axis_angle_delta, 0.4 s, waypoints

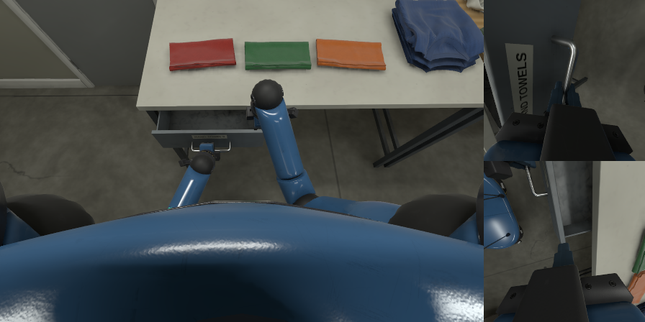R 481 -59 881, 26 1 -97, 96 5 26, 0. L 455 130 699, 60 1 -80, -80 -1 -60, 12. Base. Head 0 69. Camera 87 0 1525, 36 0 -93, 0 -100 0

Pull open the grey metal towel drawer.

right position: -0.1 0.0 0.0
left position: -9.5 -0.1 0.1; rotation: 0.30 0.01 -0.95 0.7; gripper: 0.0
